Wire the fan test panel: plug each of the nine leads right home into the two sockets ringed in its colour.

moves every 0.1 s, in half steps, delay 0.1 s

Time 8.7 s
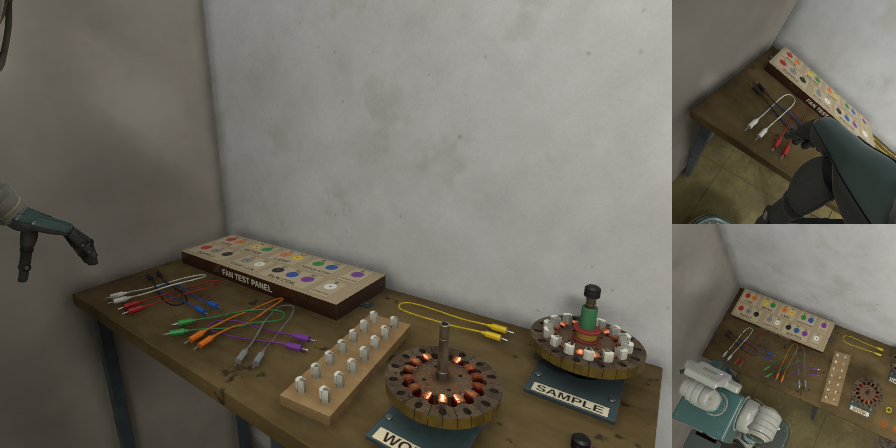C515 R354570450499600500562501579096t515488623i521606624m504606625r487607622l472604602e381542361

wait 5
R500500498
R503500494 B502501502
R505500491500502500500 B504503505
R507500491 B505504507
R504500496500502500500
hold
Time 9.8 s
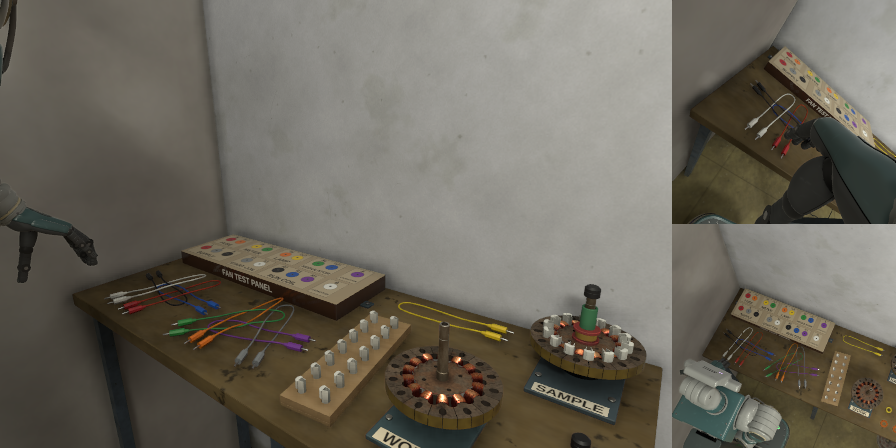C515 R354569450499600500561501579096t515488623i521606624m504606625r487607622l472604602e382542361

hold
hold
hold
hold
hold
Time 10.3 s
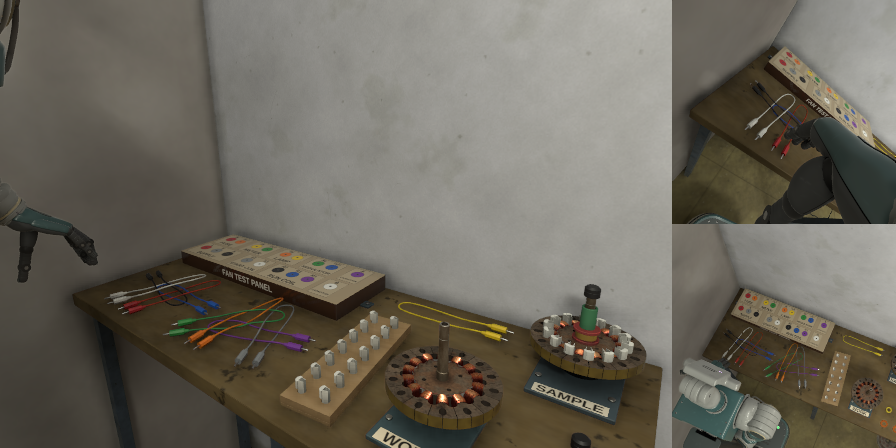C515 R354569449499600500562501579096t515488623i521606624m504606625r487607622l472604602e382542361

hold
hold
Re509504507
Re530510523
Re546512537
Re550510542
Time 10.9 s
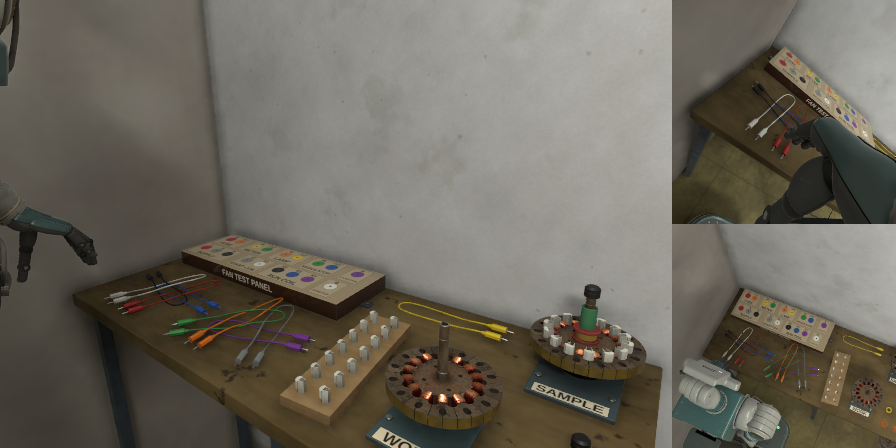C515 R354569449499600500562500579096t515488623i521606624m504606625r487607622l472604602e387544365

Re546506541
hold
hold
hold
hold
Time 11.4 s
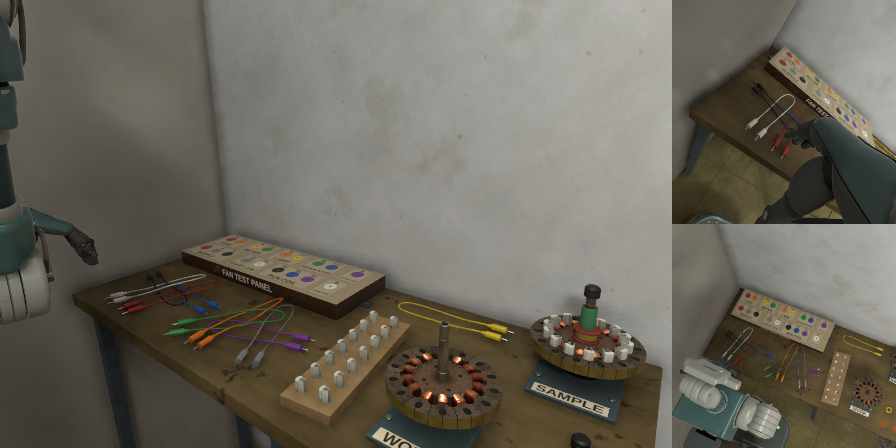C515 R354569450499600500562501579096t515488623i521606624m504606625r487607622l472604602e393545370

hold
B501500501
B507499509
B519497524
B531495541
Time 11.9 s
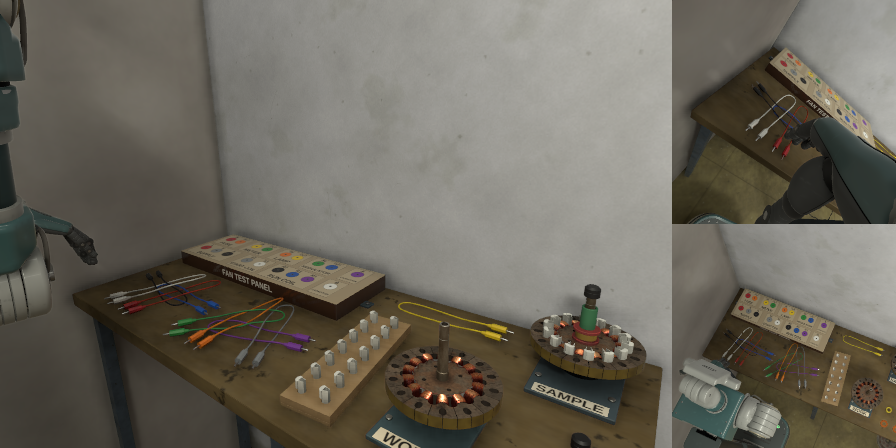C515 R354569451500600500559500581096t515488623i521606624m504606625r487607622l472604602e396545373

B538494549
B535494545
B524496530
B509499512
hold
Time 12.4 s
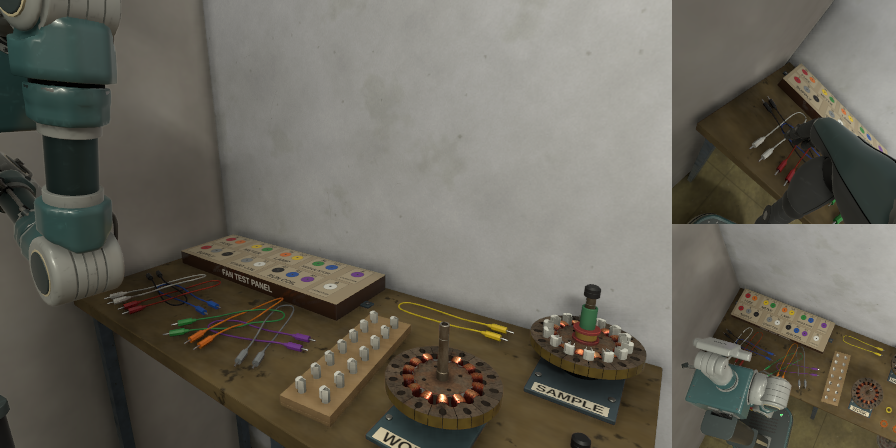C515 R356570461499600499548501588096t515488623i521606624m504606625r487607622l472604602e406545388

hold
hold
hold
hold
hold
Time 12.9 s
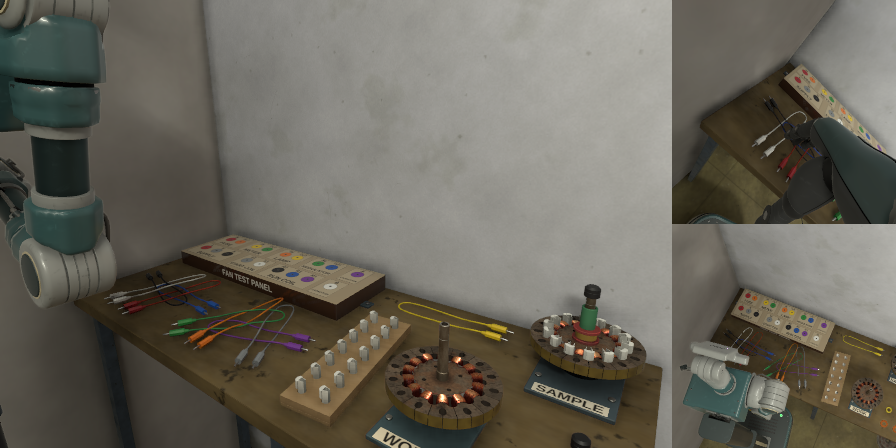C515 R355569459499600500549501587096t515488623i521606624m504606625r487607622l472604602e405545387

hold
R498500498
hold
R500502500
R500512500e500512500
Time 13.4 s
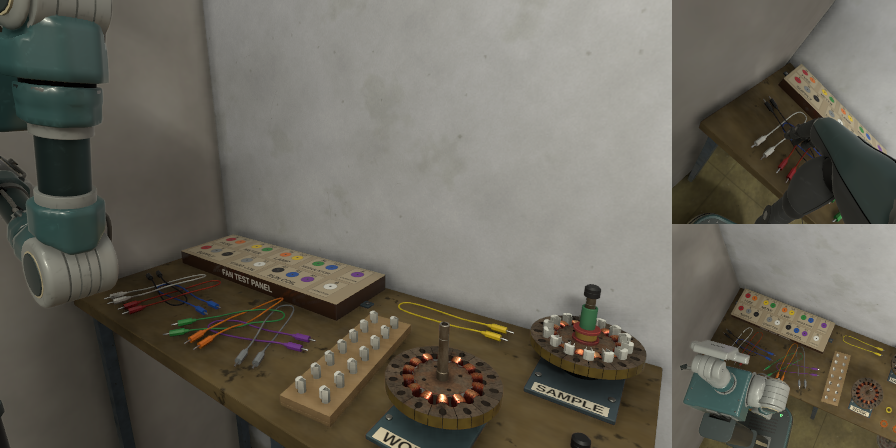C515 R355570460499600500548501587096t515488623i521606624m504606625r487607622l472604602e405545387

R500528500e500530500
R500544500e500542500
R500552500e502544498
R500552498e502542498
R500544498e500542498
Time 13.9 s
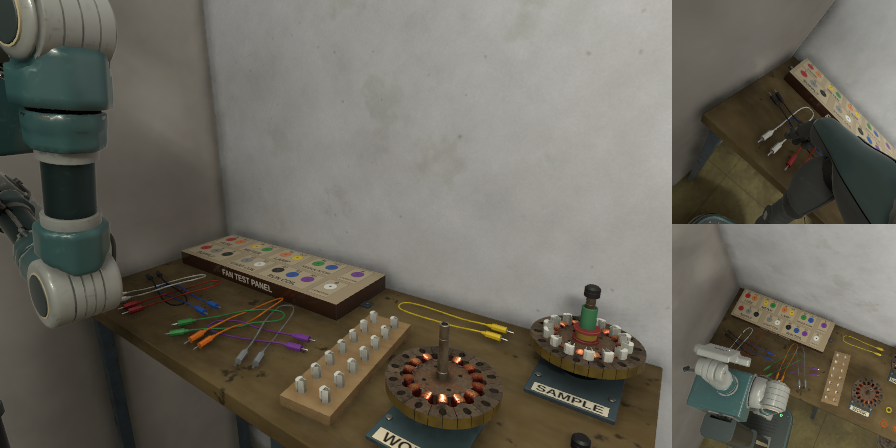C515 R355581460499600500549501587096t515488623i521606624m504606625r487607622l472604602e406555387

R498540500e498542500
R498536500e498542502
R500524500e498536504
hold
hold
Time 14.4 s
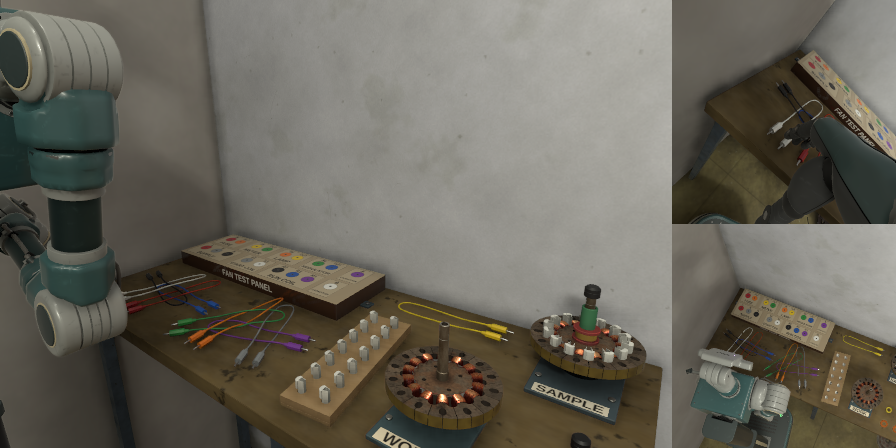C515 R355588460499600500548501587096t515488623i521606624m504606625r487607622l472604602e405564388

hold
hold
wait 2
Ri498500500m500487500r500495501
Ri496500500m500461491r500472499l501485506
Ri495500500m501444468r501440477l505454502
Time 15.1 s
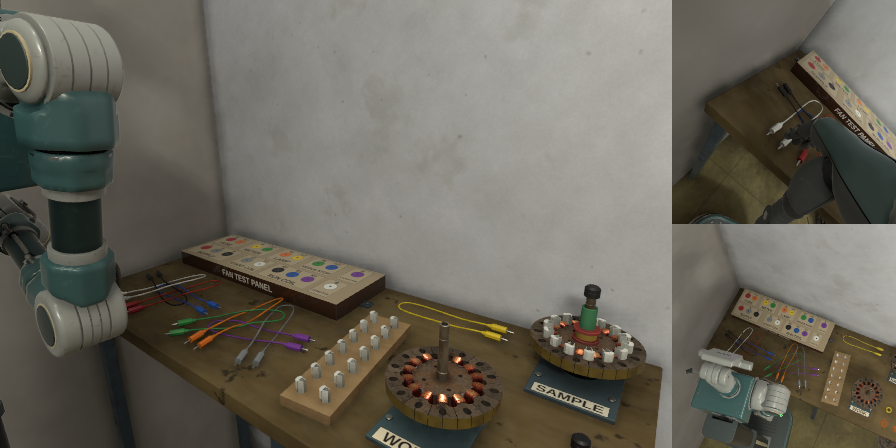C515 R355588460499600500548501587096t515488623i520606624m504598625r487603622l472604602e405564388

Rm502454454r502441452l507437478
Ri498500500m502477460r505466447l506453454
Rm501494479r503492468l504481457
Rr500500492l500500479
Rr500500498l501500496
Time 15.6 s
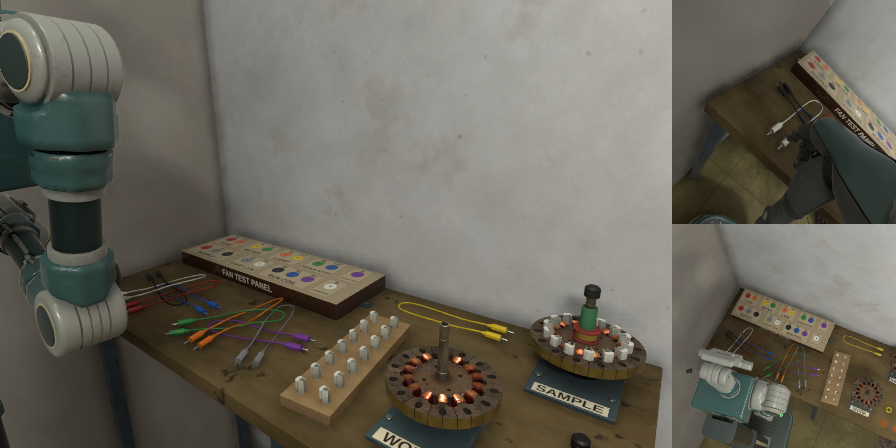C515 R355588460499600500548501587072t515488623i516605624m506544576r491540568l478538564e405564387

R502502498500498500500t500504501i500496501m500500499r499501498l501500497
R513502495502494502500t500510501i500490501e528506501
R529502491502486504500t500511501i500489501l500501498e557510498
R548502489503478508500t500512500i500487497e582510487
R560504485503470510500t500510495e601504475
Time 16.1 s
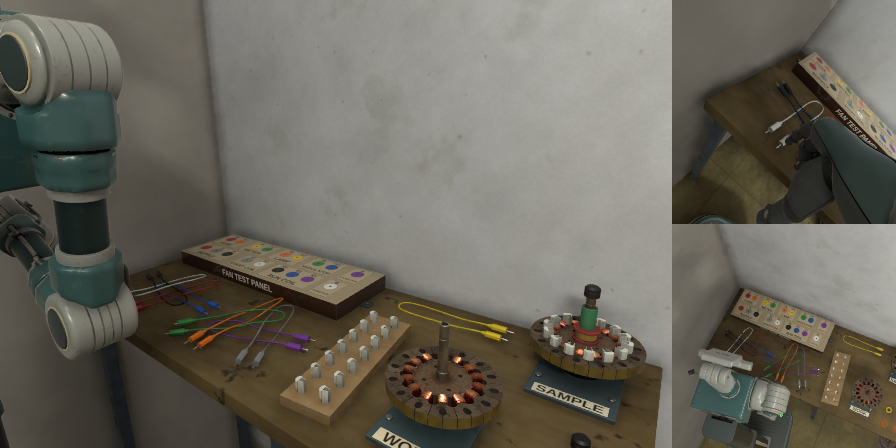C515 R359589458497600501542501591056t515498624i516594625m506544574r490541566l479539560e416565386

R570504482503466512500t500506497i500493494e618498469
R575504480503464512500t500504494e629488466
R574504482503464512500t500507502i500492500m500500499r500500499l500500499e632476469
R572504482502464514500t501500500i499501499m500499500l501500500e632462471
R572506482500464514500t498500498
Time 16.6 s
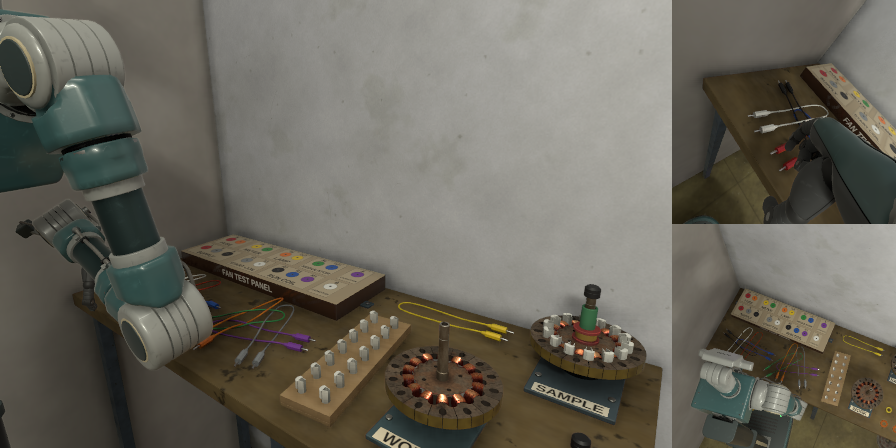C515 R378589454485599501511501599039t515510621i516582620m506544574r490541566l479539559e449560378

R572506482499464512500m500500501
R572504482499464512500t499500497i500501499
R571504480496462514500
R571504480496462514500
R572506482494464513500
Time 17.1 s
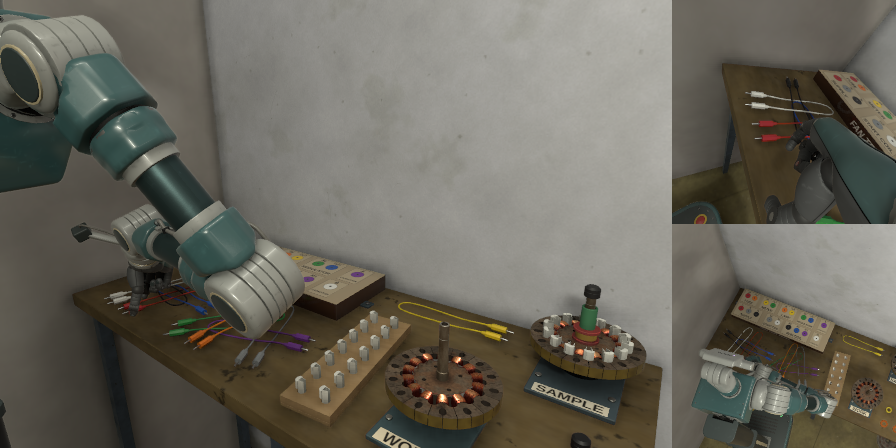C515 R397590448474596493477501597041t515509618i515585618m506544575r490541566l479539560e480541373

R571506480492464513500
R571504480492464513500
R571504480492464513500
R570506482491466511500
R570506482491466511500
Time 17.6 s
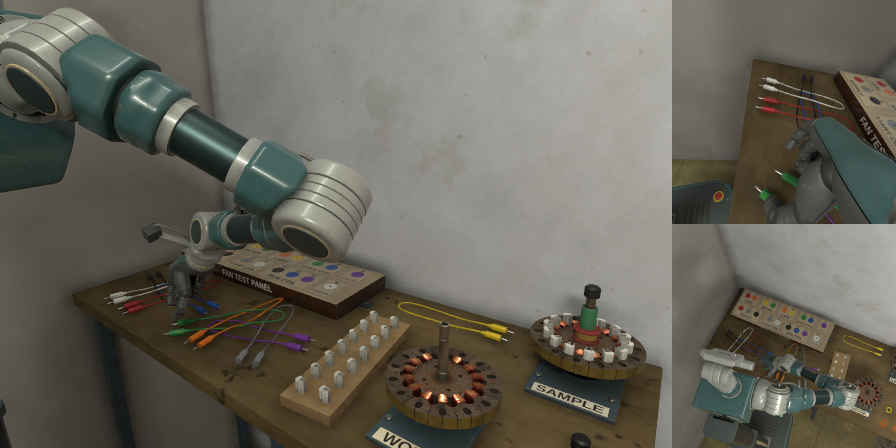C515 R417591443468592479447501585041t515508618i515585618m506544575r490541566l479539560e497518375

R567504481491464511500
R561500481491464511500
R550500484491468509500
R531504489495476508500
R511504495497484506500
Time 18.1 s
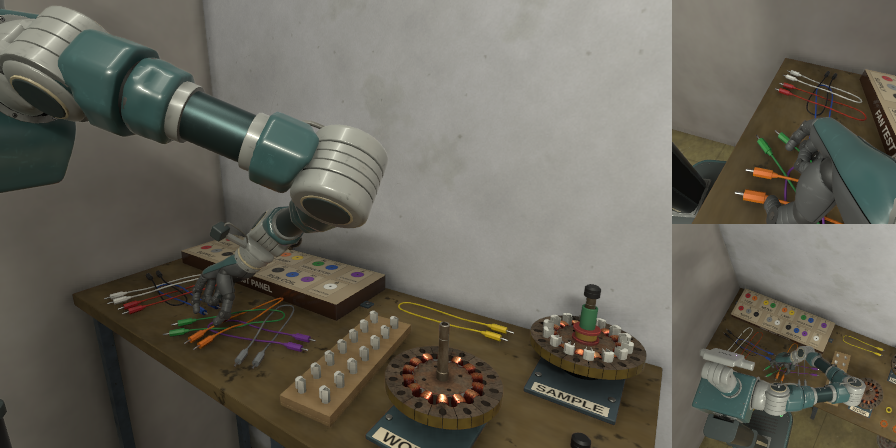C515 R434592438469587463424501566041t515508618i515585618m506544575r490541566l479539560e499514376

R500502498
hold
hold
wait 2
R496500500
R494500497
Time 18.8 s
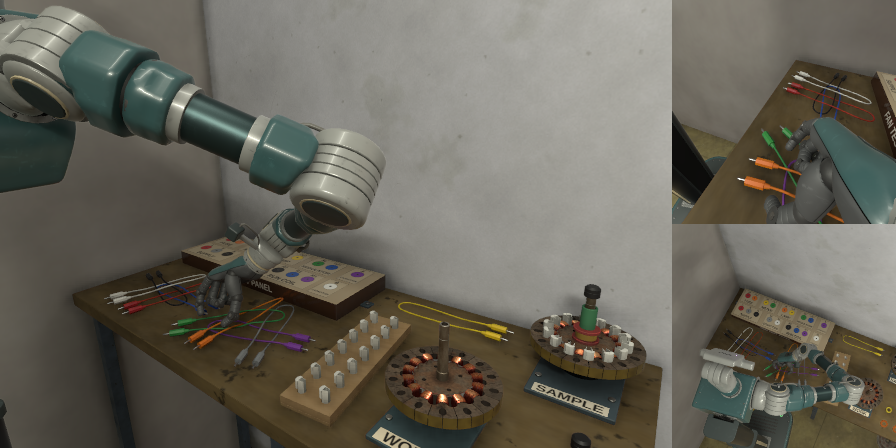C515 R435592438469587461421500562041t515508618i515585618m506544575r490541566l479539560e499515377

hold
hold
R496498500
hold
R496500498498498498500
R493502491497496494500
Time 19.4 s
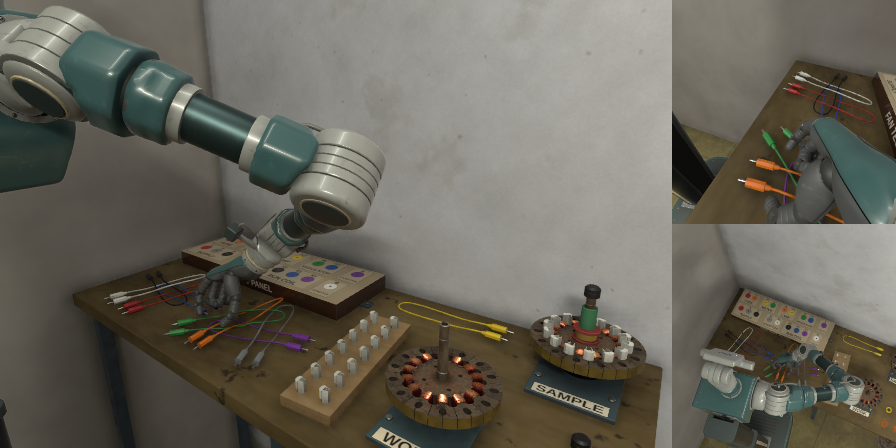C515 R435592437470587460421501561041t515508618i515585618m506544575r490541566l479539560e499515378

R490504485495494489500
R487506476494492483500
R487510476492492481500
R488516481494494485500e500498516
R491520489497496492500
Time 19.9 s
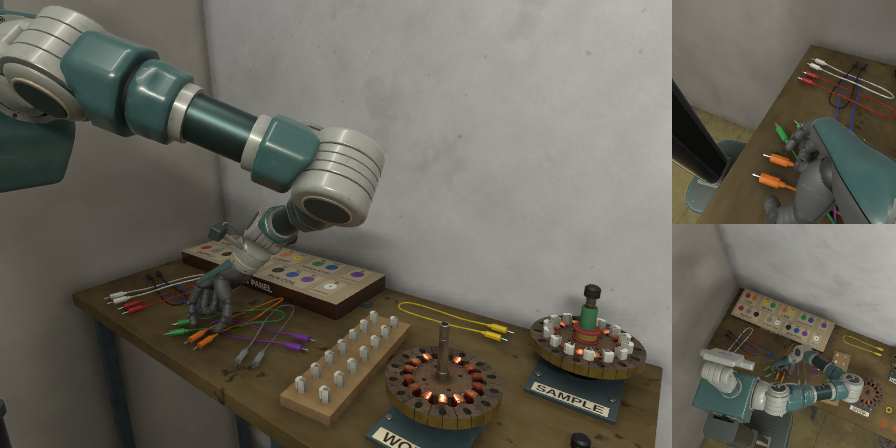C515 R433595432483587453418515556041t515508618i515585618m506544575r490541566l479539560e499515381

R494520495
R496518498
R498516500
R498512500
hold
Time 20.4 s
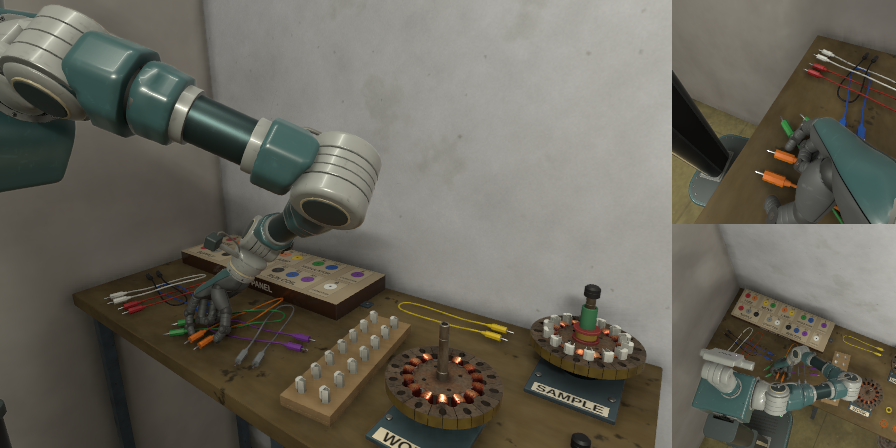C515 R432599432484587453418515555040t515508618i516584617m506544575r490541566l479539560e498516382

R500508498i499502501
Ri498503501
hold
R498504498i497504501
R494498501
R487494507i497505502
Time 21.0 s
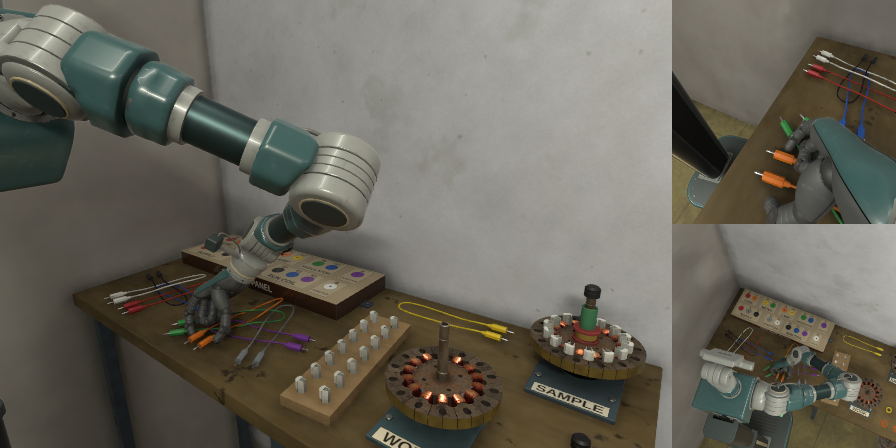C515 R432599432484587453418515555040t515508618i516583618m506544575r490541566l479539560e498517382

R474496515i498505501
R466498520i499504501
R466500520i500504500
R472500515
R485500508
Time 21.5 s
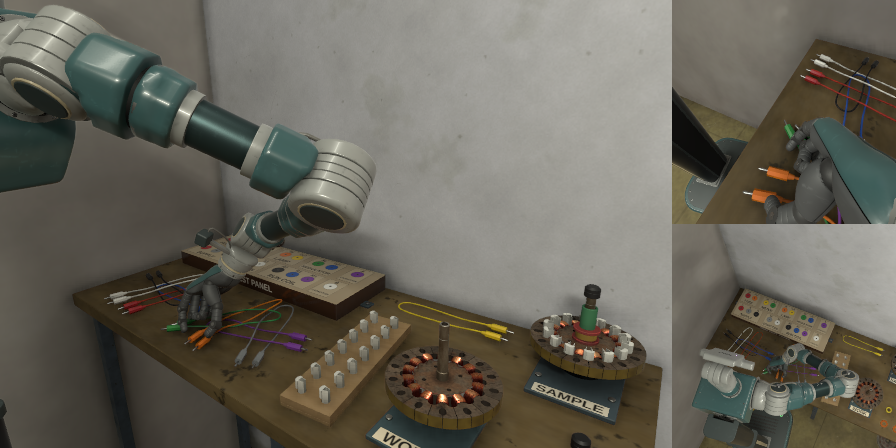C515 R426598436485587453418516555041t515509618i514586619m506544575r490541566l479539560e496520388

R494500501i500502500
hold
Ri501501499
Ri501500499
hold
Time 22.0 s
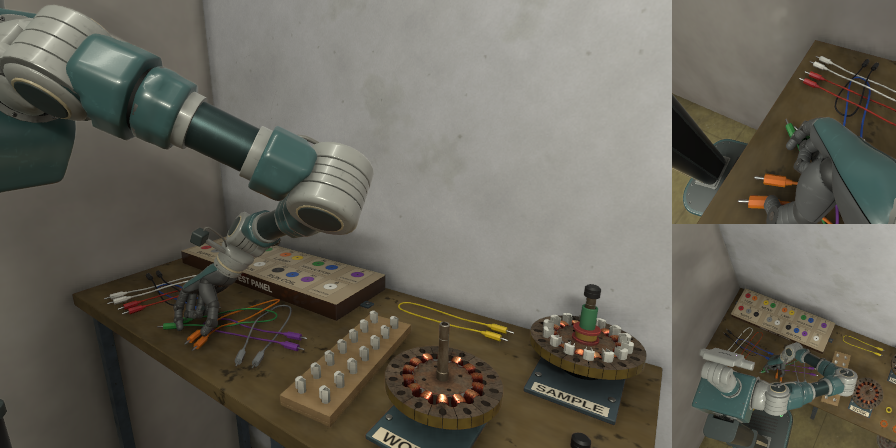C515 R425598437485587453418516555042t515508618i515588618m506544575r490541566l479539560e496520388

R496496500504496504500i500499500
R494494499507492511500i500498500
R494490499510488519500
R492488497513484524500
R490488497513482526500
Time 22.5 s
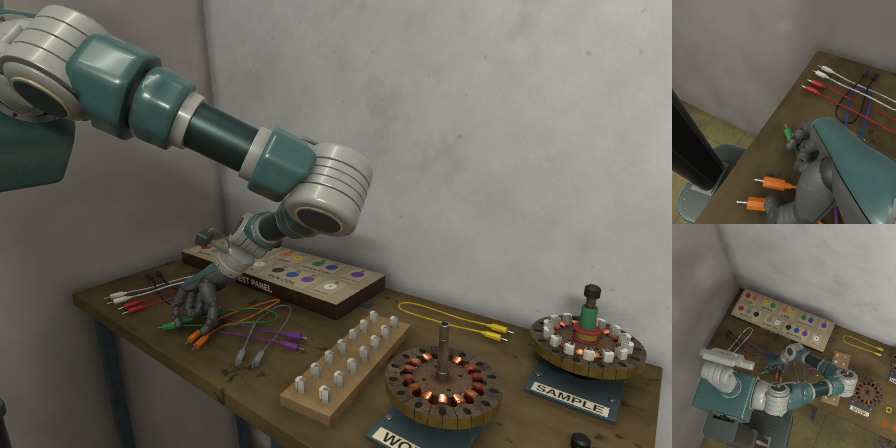C515 R424596437479588457414504550041t515508618i515586618m506544575r490541566l479539560e496521386

R490490497511482525500
R492498499510486519500
R496508500507490513500
R503516494
R511518491
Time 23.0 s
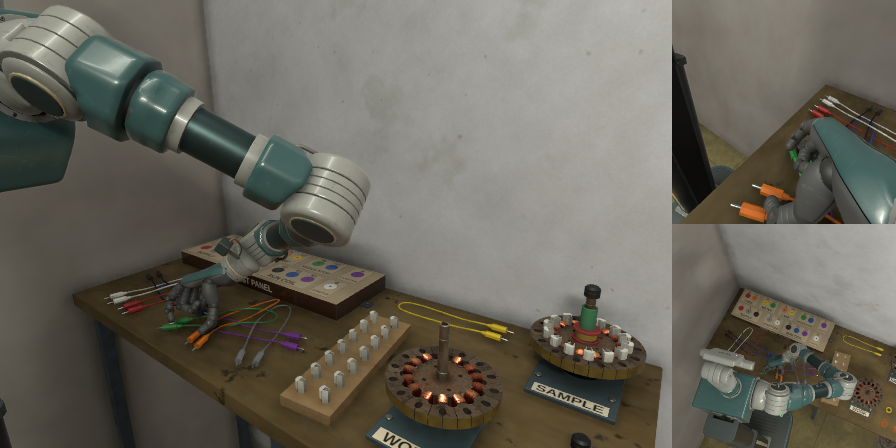C515 R422596437470587462409485539041t515508618i515586618m506544575r490541566l479539560e494523385

R526512487
R534506484e510484485
R536500484t500499499
R530500487t500498499
R515500492
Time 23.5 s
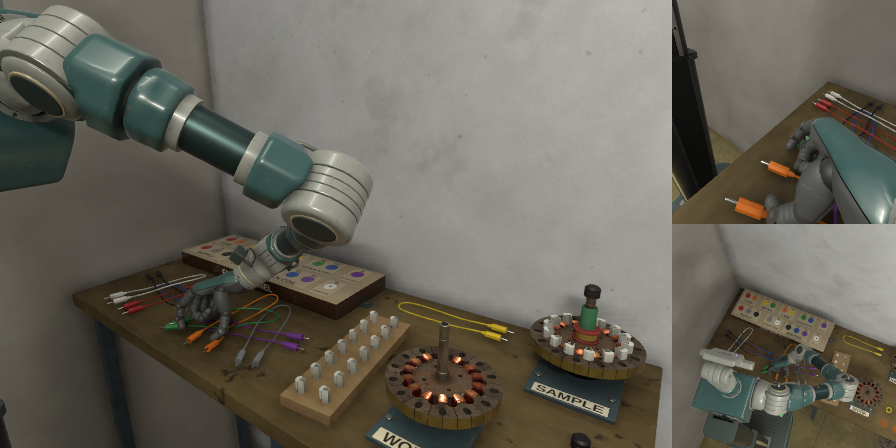C515 R430598434469587462409485538040t515509617i515586618m506544575r490541566l479539560e496521381

Rt500498500
hold
hold
hold
R494500499498502498500t500503496i500496494
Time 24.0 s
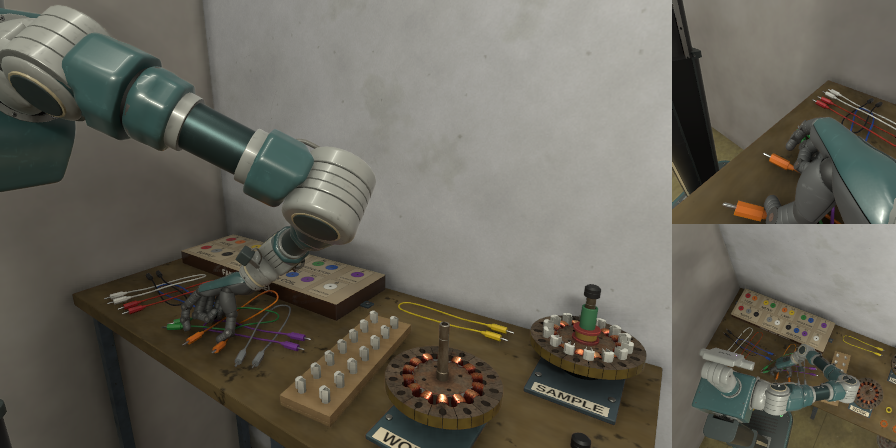C515 R431598433469587462409485538041t515508617i515586618m506544575r490541566l479539560e496521381

R492500499496504496500t501509490i501490490
R488500497497508492500t501512490i501489491
R486500496497510490500t501511493i501490495
R486498496495512487500t501508498i501491499
R488498499495512489500t502508500i501495500
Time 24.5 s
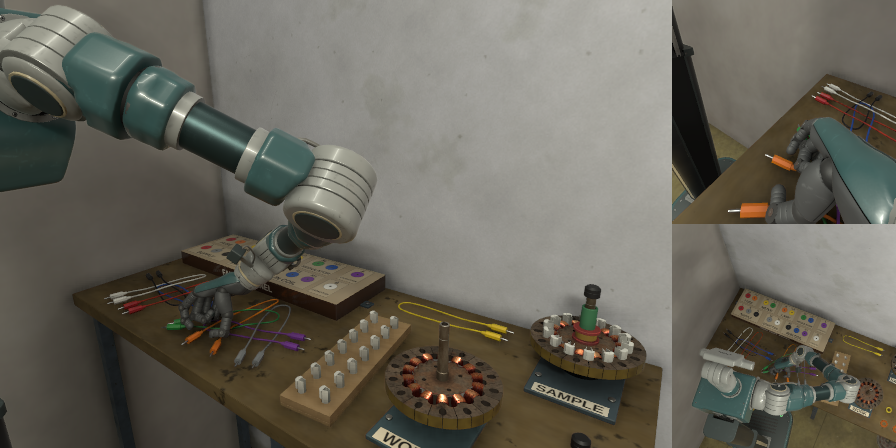C515 R429598432472588461411492544022t516521606i517572608m506544575r490541566l479539560e496520380

R488498499495510491500t501504500
R490500499497506492500t500501499i501494498m500500498r500500499l500500499
R492500499499504494500t499497500i500497500m500500499r500499500l499500500
R494500499498504498500t500501500
R496502498t501507498i501493498m500500499r500500499l500500499
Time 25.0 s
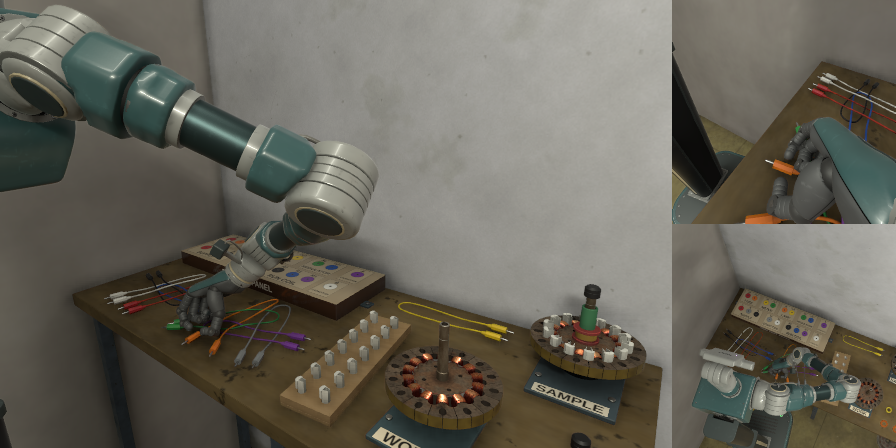C515 R428598432476588459413499550014t517526606i518565607m506544573r490540565l479539559e497519380

R496504498t500501500i500501500m500500501r500500501l501500500
R496508500t500500501r500500501
R496512500t500498501r500500501
R498514500
R498514500500500498500
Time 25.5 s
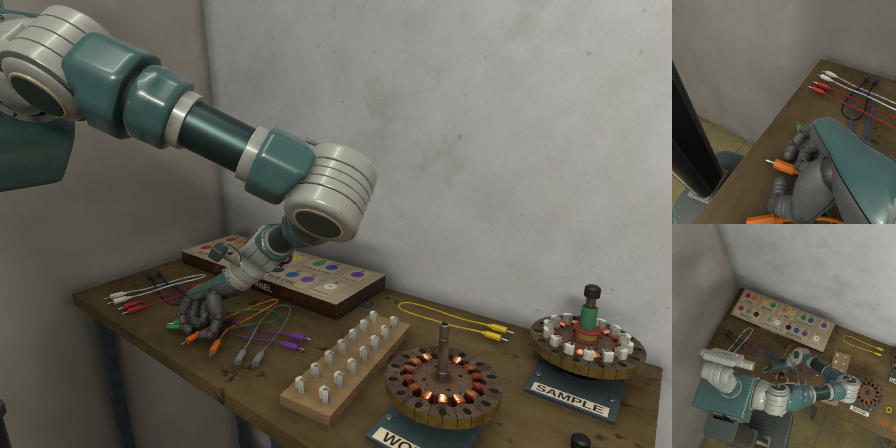C515 R427601432475588459414500551012t517528606i518566608m506543574r490540566l479539559e496520380

R498512500
R496508498
R498504498
hold
hold
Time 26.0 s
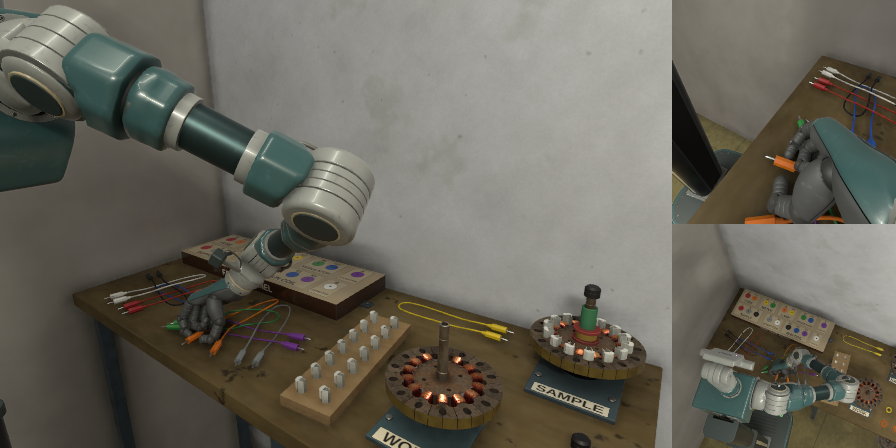C515 R428603432476588460414500551012t517528606i518566608m506543574r490540566l479539559e496521381

R498506498
R498508498
Rr500501500
hold
hold
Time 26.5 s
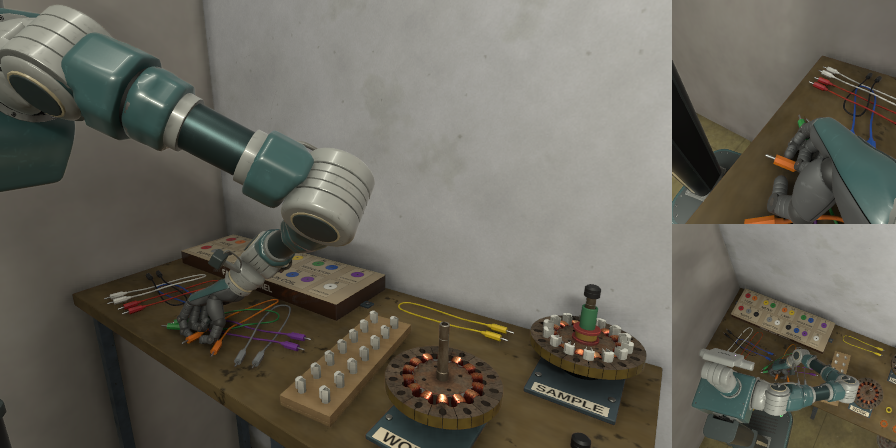C515 R428603432476588460414500551012t518528606i518566608m506543574r490540566l479539559e496521381

R498504498t500505500i500495500
R498502498r500500501
hold
Ri500501500
hold
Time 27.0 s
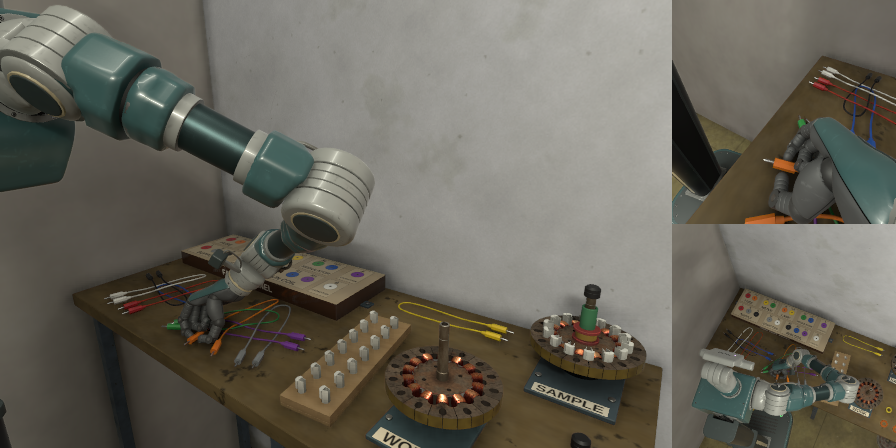C515 R428603432476588460414500551006t518532606i518562608m506543574r490540566l479539559e496521381

Rt500501500
Rt500502500
Rt500503501
Rt500503500
Rt500502500
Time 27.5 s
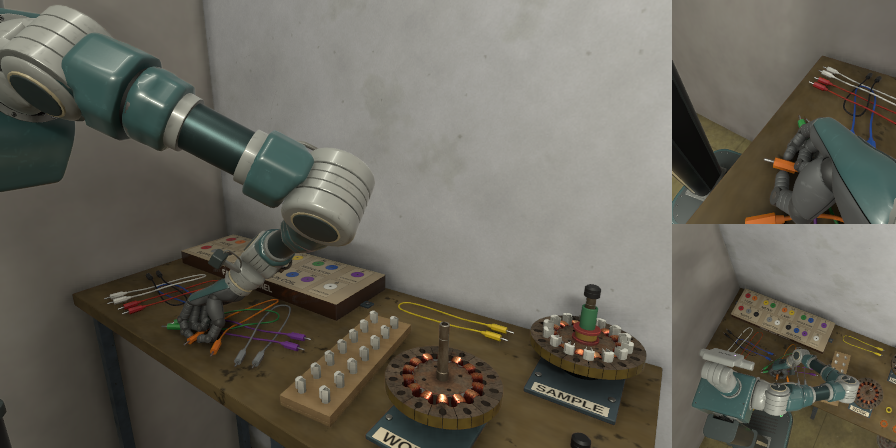C515 R428603432476588460414500551004t518535606i518564608m506543574r490540566l479539559e496521381

R498496498
R498490498
R496484500t500501500
R496480500
R498478500t500498499i500498499m500500499r500500499
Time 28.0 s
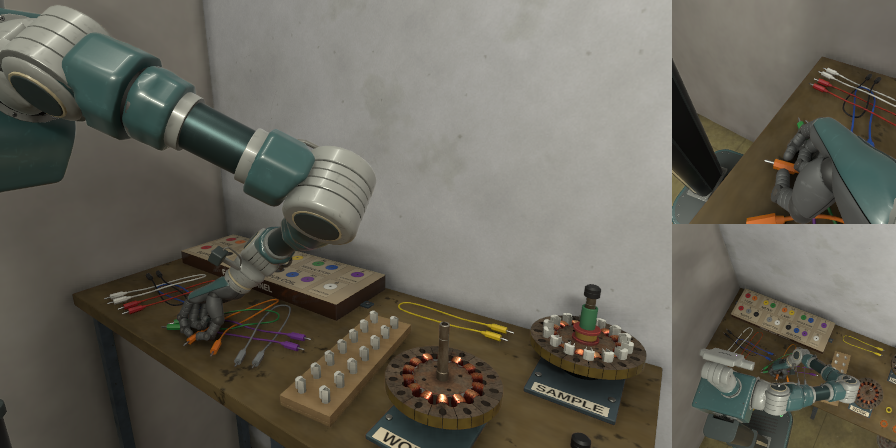C515 R427600432476588459414500551002t518537606i518564608m506543574r490540566l479539559e496520380

R498476500t500500498i500495498m500500497r500500497l500500498
R498474500t500501500i501495500m500500501r500500499l500500501
R498476500m500500501r500500501l500500501
Ri500496501
Ri500495500
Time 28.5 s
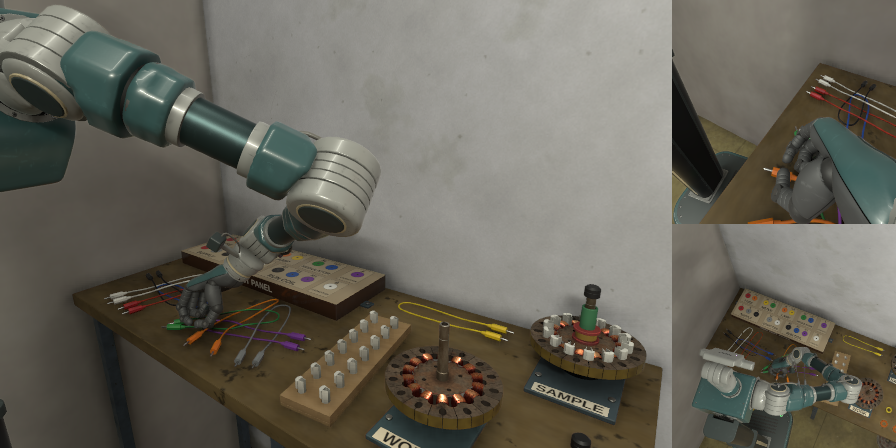C515 R427594432476588459414500551000t518537606i519559608m506543574r490540566l479539560e498517379

Rt500501500i500495500
Rt500502500i501495500
Ri501495500
Rt500503500
R496512500t500504500e501500506
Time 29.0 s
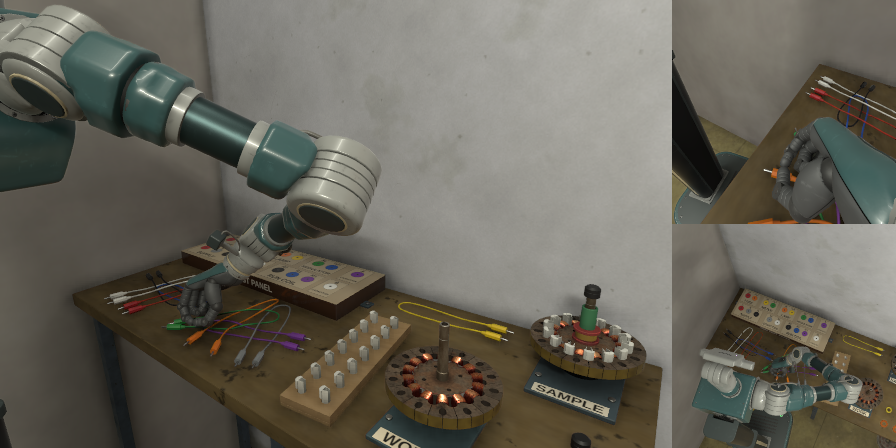C515 R428594432476588459414500551000t518539606i519552608m506543574r490540566l479539560e498517379

R496526500t500500499i500499499
R498530500t500502499i500496498m500500499r500500498l500500498
R498526498m500500497r500500497
R498522498t500502499m500500497r500500497l501500497
R498516500m500500497r500500497
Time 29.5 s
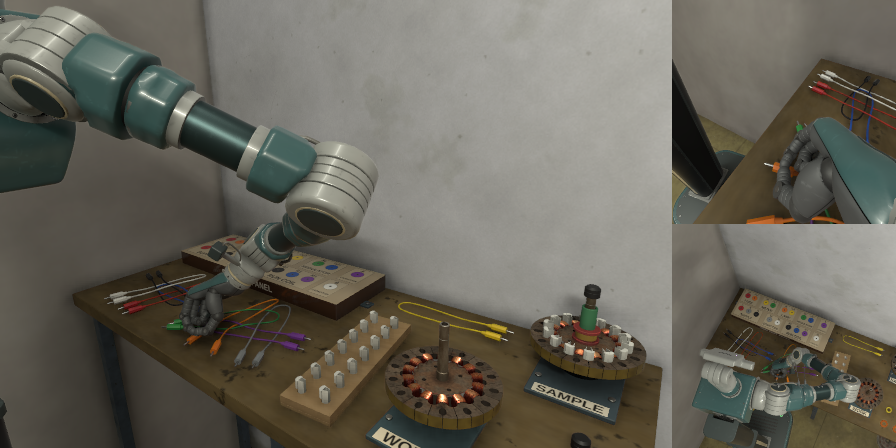C515 R427600432476588459414500551000t517540606i519551607m506543573r490540564l478539559e497519381

R500516498t500504498i500497499m500500497r500501498l501501498
Rm500500497r500500497l500500498
Rm500500497l500500498
Rt500505499m500500497r500500497l500500498
Ri500498500
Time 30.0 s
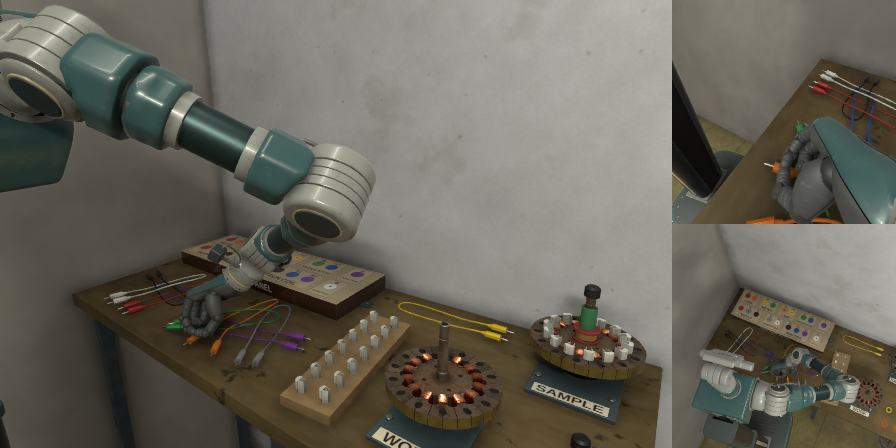C515 R427600432476588460414499551000t518538605i520550606m507543567r490540560l479540555e496520381

Rt500501500i500503501m500500501r500501501l501500500
Rt499493501i498512502m500501504r500499503l500500502
Rt499488502i497517503m500500504r500500506l500499505
Rt499489502i497518504
Rt500493501i497516505m500500502l500500503
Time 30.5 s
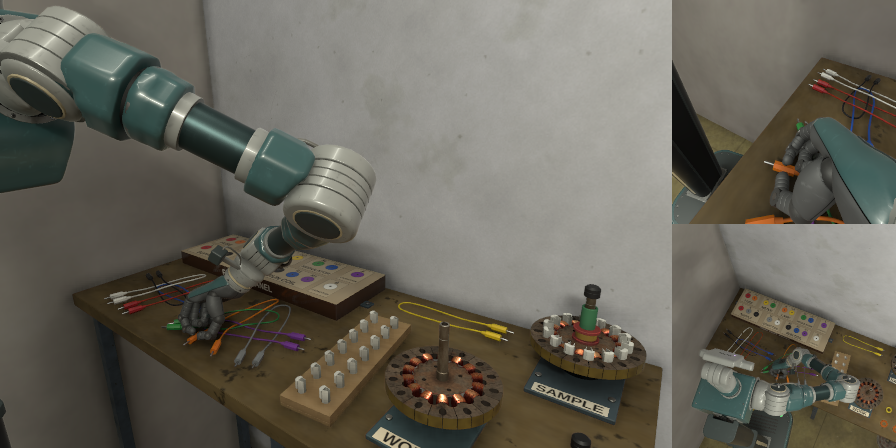C515 R427601433476588460414500551009t517529607i518562605m507544570r490540564l479539558e496520381

Rt500497500i498511504m500500502r500500502
Ri500501500m500500504
Ri500497500
hold
Ri500498500
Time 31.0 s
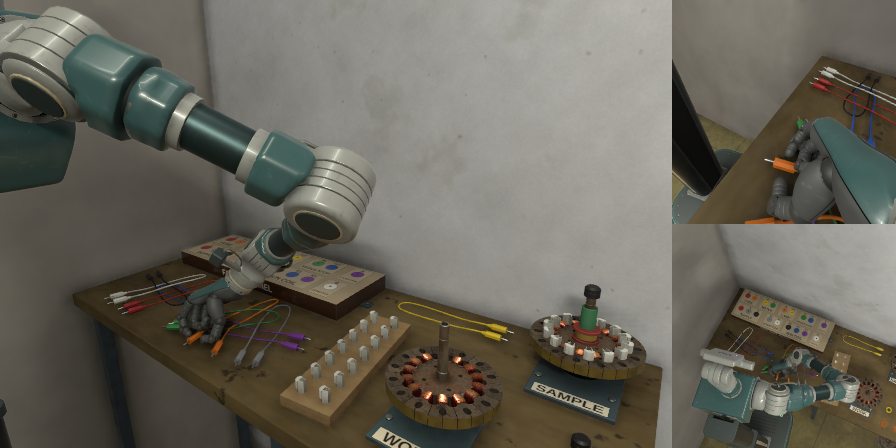C515 R428602432476588459414500551015t517526607i517569608m507544574r490540566l478539559e496521381

Rr499500501
hold
R496496500
R496492500
R498482500
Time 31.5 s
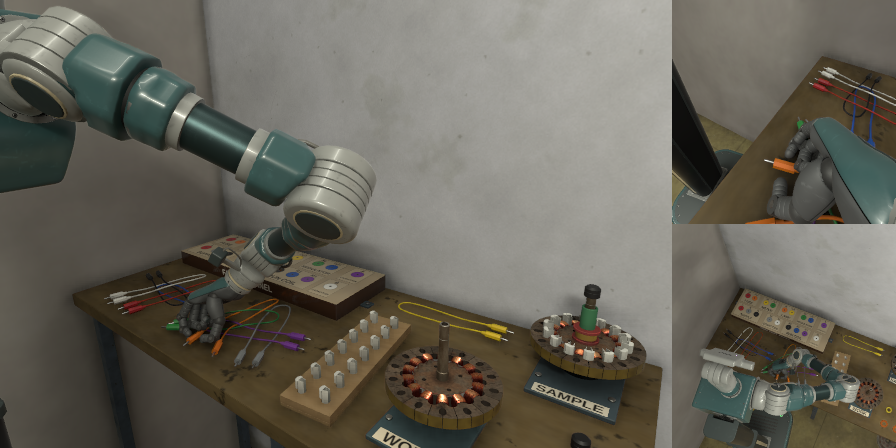C515 R427601432476588459414500551015t517526607i517568608m507544574r490540567l478539559e496520381

R500474502r500500499
R507468513
R510470521
R506482517
hold
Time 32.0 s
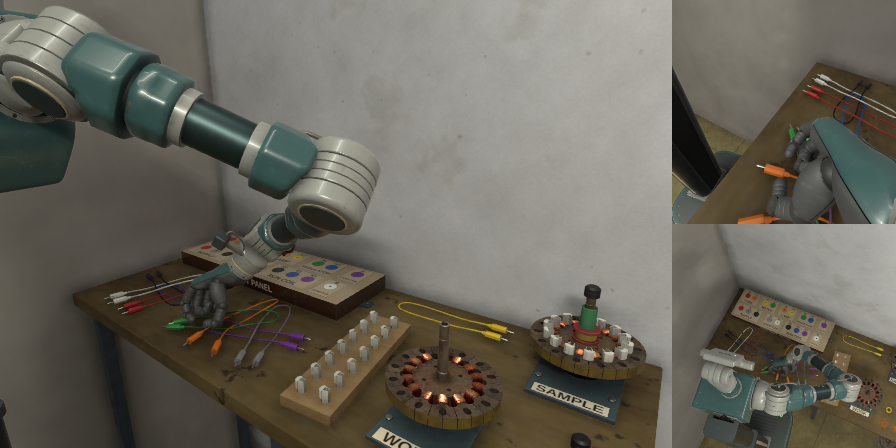C515 R429595435476588459414500551015t517526607i517568608m507544574r490540566l478539559e498518381

R498500500
hold
R498496500t500501500
R500486504498500500500t500503499i500497499m500500499
R503478508498500502500t500502500i500498500m499500500
R507484513496500502500t500502499i500497499m500500499
